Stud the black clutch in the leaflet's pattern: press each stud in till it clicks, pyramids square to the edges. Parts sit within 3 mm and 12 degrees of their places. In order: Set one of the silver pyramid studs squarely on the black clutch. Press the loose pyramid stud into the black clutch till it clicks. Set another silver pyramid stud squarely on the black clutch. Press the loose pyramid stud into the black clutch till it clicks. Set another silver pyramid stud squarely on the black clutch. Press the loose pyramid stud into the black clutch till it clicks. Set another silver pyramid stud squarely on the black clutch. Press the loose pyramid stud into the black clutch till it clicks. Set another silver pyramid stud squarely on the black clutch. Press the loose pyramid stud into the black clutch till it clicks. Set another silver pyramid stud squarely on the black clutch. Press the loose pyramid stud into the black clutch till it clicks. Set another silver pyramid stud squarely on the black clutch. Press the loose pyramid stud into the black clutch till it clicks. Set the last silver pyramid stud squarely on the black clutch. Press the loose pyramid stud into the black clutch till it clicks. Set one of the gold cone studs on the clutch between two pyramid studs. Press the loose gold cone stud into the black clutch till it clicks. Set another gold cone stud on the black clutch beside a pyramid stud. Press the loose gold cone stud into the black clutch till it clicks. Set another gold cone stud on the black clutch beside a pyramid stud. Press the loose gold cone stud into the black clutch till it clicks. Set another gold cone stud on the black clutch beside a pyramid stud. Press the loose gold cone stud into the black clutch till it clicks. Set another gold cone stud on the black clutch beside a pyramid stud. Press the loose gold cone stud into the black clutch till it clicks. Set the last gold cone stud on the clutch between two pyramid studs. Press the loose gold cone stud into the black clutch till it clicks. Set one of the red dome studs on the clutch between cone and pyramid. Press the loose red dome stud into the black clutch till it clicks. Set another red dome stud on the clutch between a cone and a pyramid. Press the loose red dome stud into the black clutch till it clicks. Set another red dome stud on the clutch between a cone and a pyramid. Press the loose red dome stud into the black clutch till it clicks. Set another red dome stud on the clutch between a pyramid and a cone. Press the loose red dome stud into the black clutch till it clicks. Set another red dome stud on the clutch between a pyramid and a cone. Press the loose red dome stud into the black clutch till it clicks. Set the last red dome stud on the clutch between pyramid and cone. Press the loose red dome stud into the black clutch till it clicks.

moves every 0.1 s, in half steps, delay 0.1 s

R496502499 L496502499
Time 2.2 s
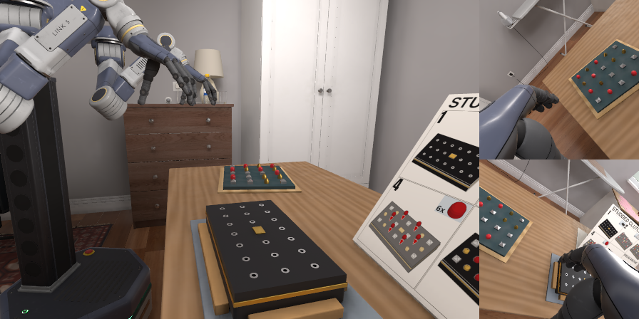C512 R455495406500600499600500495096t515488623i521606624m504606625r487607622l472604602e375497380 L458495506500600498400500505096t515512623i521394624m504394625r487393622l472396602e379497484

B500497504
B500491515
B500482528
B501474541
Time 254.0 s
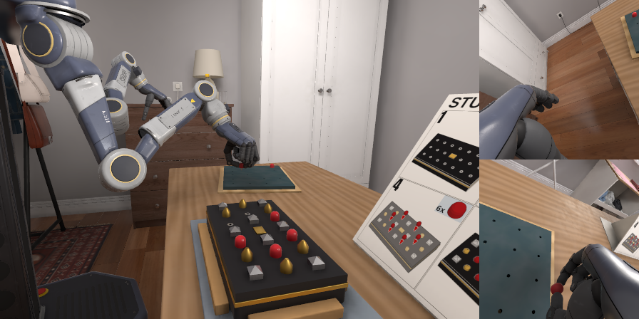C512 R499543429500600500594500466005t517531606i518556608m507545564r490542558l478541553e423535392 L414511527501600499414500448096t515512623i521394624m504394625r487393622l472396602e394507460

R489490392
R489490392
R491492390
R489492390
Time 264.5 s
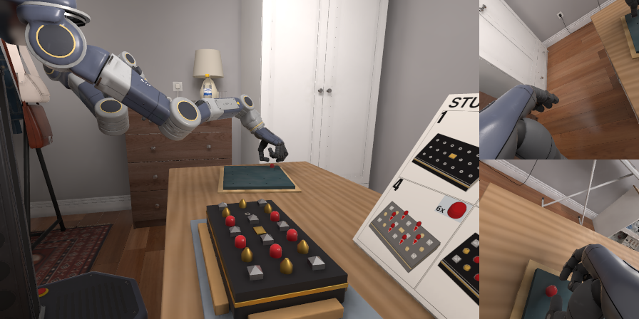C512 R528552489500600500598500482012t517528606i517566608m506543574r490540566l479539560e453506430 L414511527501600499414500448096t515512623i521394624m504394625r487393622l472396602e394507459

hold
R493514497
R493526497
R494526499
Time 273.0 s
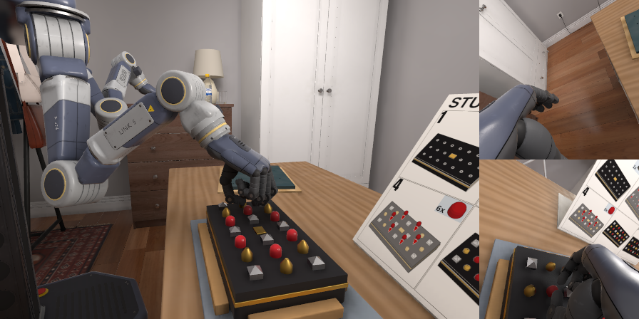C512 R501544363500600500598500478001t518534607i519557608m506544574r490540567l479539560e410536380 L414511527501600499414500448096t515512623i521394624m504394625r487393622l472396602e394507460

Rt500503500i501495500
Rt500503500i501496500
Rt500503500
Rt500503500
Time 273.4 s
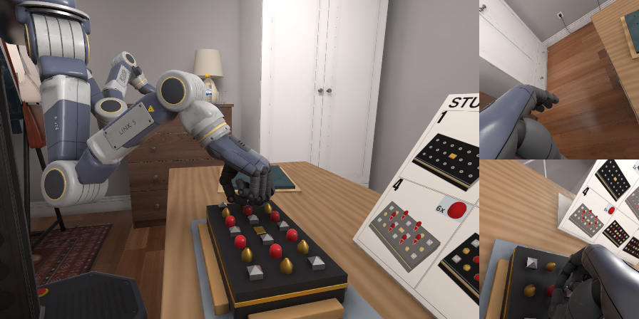C512 R501544363500600500598500478000t518538607i520552608m506544574r490540567l479539560e410536380 L414511527501600499414500448096t515512623i521394624m504394625r487393622l472396602e394507460

R496504501t500504500
R496510501t500505499
R496520501t500503498i500496498r500500499
R496534501t502511493i502488492m500500498r500500497l500501498
R496546501t503519486i504481485m500500497l501500497
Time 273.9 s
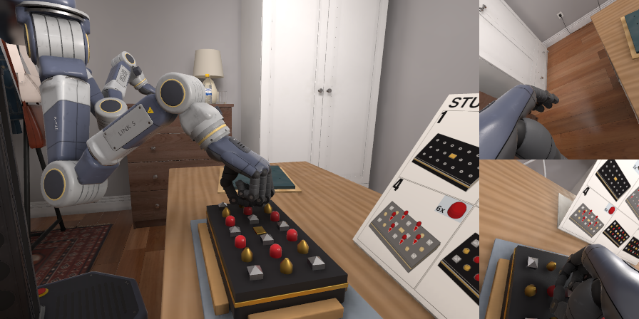C512 R501545363502600499598498478000t517540605i520551607m506544574r490540566l479539560e409537382 L414511527501600499414501448096t515512623i521394624m504394625r487393622l472396602e394507460

R496552501t504524484i505478483m500500497r500500497
R496554501i505479485m500500497r500500497l501500497
Rt504523486m500500497r500500497
Rt500500504i499500504m500500503r500500503l499500503
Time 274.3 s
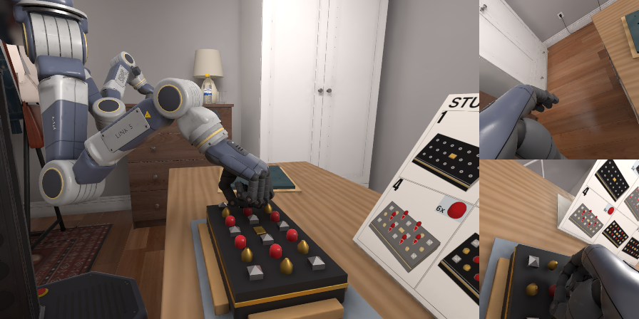C512 R501546363504600499598496478000t517540603i520551604m506544570r491540562l479539556e408537382 L413511527501600499414501448096t515512623i521394624m504394625r487393622l472396602e394507459

hold
Rt500500504
R496536501t500490505i498515504m500500502
R496508501t499479505i497523504
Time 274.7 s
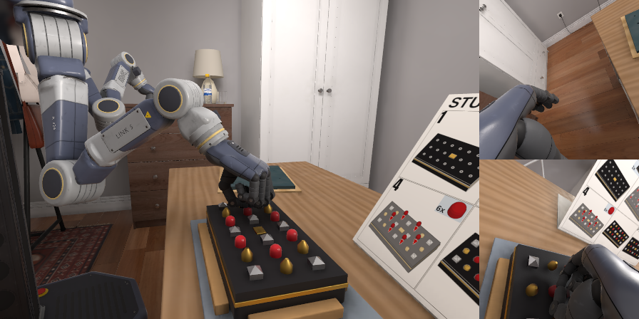C512 R501546363503600499598497478000t517539602i520551604m506543573r491540566l478539559e409537382 L413511527501600499414501448096t515512623i521394624m504394625r487393622l472396602e394507459

R496488501t497471508i495531509e521488475
R495474503t497468516i497529517
R486456501500502498500t498475516i498519516
R471442500500508500500t502486513i500509510
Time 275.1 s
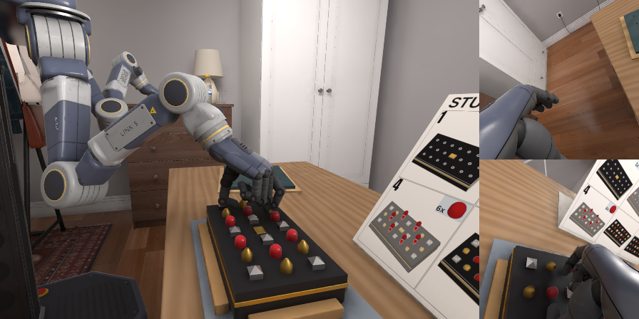C512 R501543363500600500598500478041t515509615i515586620m506543574r491540566l478539560e411536378 L414511526501600499414500449096t515512623i521394624m504394625r487393622l472396602e395507460

R452448494500512500500t501494506i500505503
R425466485500516500500t500501502
R406482481500518500500t499501500i500502500
R400488483500516500500t499500500
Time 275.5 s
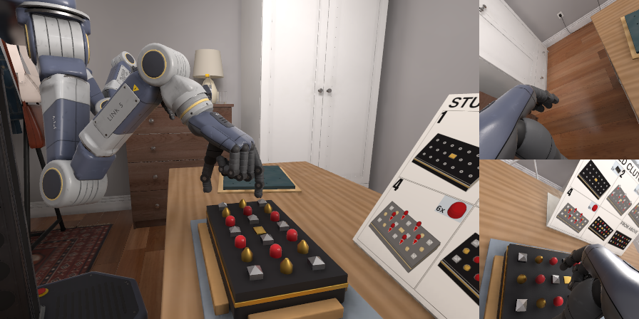C512 R489533360501600499595499468054t515500624i515594625m506543574r491540566l478539560e407537381 L414511527501600499414500448096t515512623i521394624m504394625r487393622l472396602e395507460

R402490482502516502500
R406490481500518502500
R415492484500518502500e485508534
R430496486500516500500e493506532
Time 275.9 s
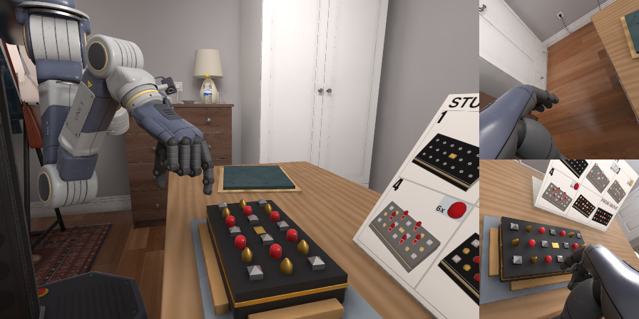C512 R468530357501600500590499455055t515499624i515594625m506543574r491540566l478539560e400540390 L414511527501600499414500448096t515512623i521394624m504394625r487393622l472396602e394507460

R447498491500514500500e496504519
R464498493500512502500e501500504
R478498494500508502500
hold
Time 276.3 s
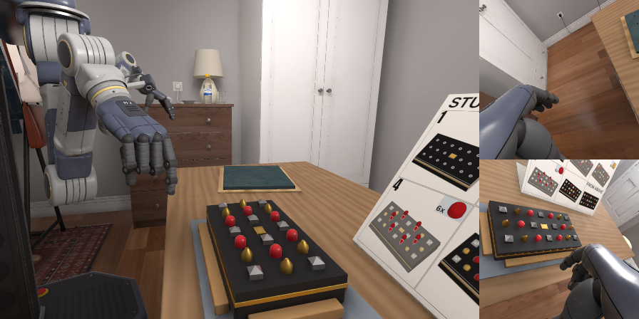C512 R458529355500600500585500447055t515499624i515594625m506543574r491540566l478539560e399541394 L414511527501600499414500448096t515512623i521394624m504394625r487393622l472396602e394507460

R494502499
R496502501
hold
hold
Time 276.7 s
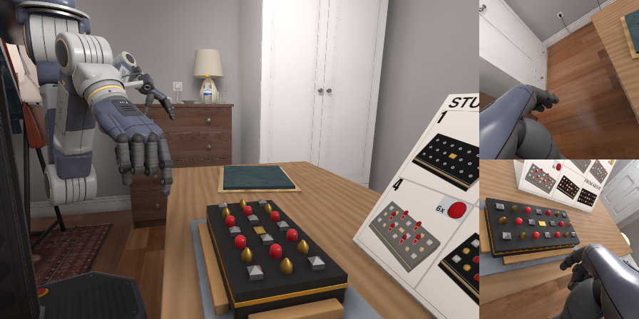C512 R458529355500600500584500446055t515499624i515594625m506543574r491540566l478539560e399541394 L414511527501600499414500448096t515512623i521394624m504394625r487393622l472396602e394507460

hold
hold
hold
hold
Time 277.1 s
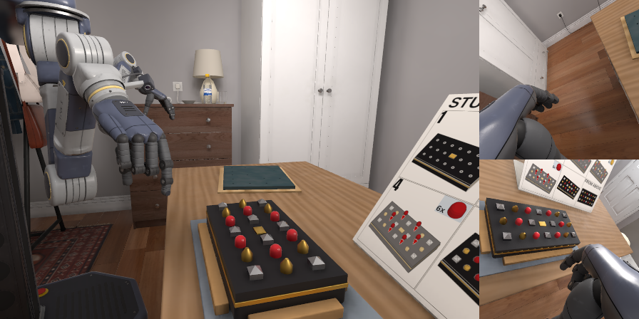C512 R458530355500600500584500446055t515499624i515594625m506543574r491540566l478539560e399541394 L414511527501600499414500448096t515512623i521394624m504394625r487393622l472396602e394507460

done
